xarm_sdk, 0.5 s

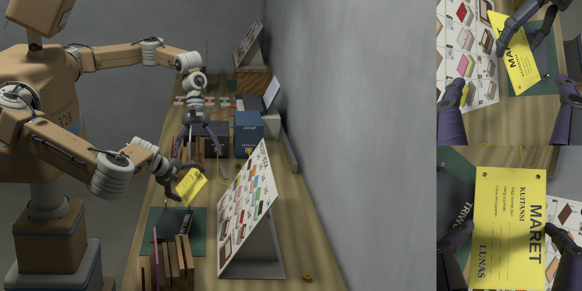R 451 24 158, 55 54 -64, 61 26 74, 99, tips 0 -58 146, 0 58 147. L 472 100 235, 6 -49 -87, -100 4 -9, 126, tips 0 74 146, 0 -74 147. Base. Camera 510 -1379 859, 2 93 -37, 100 -1 2
right.set_servo_cartesian([451.1, 23.8, 157.7, 130.7, -11.0, 125.4])
right.set_gripper_position(669)
right.move_thumb(0.0, -58.1, 146.1)
right.move_index(0.0, 57.7, 146.9)
left.set_servo_cartesian([472.3, 99.8, 235.1, -174.0, -29.3, -95.1])
left.set_gripper_position(850)
left.move_thumb(0.0, 74.3, 145.8)
left.move_index(0.0, -74.1, 146.9)
base.move(0.0, 0.0, 0.0)

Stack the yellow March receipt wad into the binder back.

right.set_servo_cartesian([438.5, 13.2, 134.6, 147.4, -23.2, 113.2])
right.set_gripper_position(568)
right.move_thumb(0.0, -43.4, 146.7)
right.move_index(0.0, 36.6, 147.3)
left.set_servo_cartesian([463.5, 92.2, 234.5, -154.6, -20.6, -110.2])
left.set_gripper_position(846)
left.move_thumb(0.0, 74.1, 145.9)
base.move(0.1, -0.1, 0.0)
